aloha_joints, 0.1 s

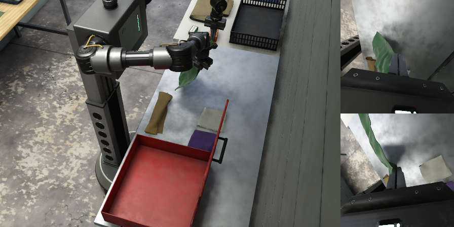R joints 98 -9 -110 89 -46 11 -60, 422 160 267, -11 37 -92, 94 -26 -22, 2. L joints 115 63 -130 116 -65 10 52, 412 410 268, -4 -14 -99, 100 3 -4, 2. Torso joints 940. Base. Camera 798 -1168 1545, -25 59 -77, 93 36 -3
[2.005, 1.095, -2.273, 2.024, -1.127, 0.170, 0.912, 0.02, 1.710, -0.165, -1.923, 1.550, -0.799, 0.197, -1.051, 0.02, 0.940, 0.000, 0.000, 0.000]

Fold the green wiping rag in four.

[1.729, 0.983, -2.261, 1.762, -0.898, 0.081, 0.779, 0.02, 1.543, -0.233, -2.078, 1.243, -0.698, 0.214, -1.265, 0.03, 0.939, 0.001, 0.000, -0.001]
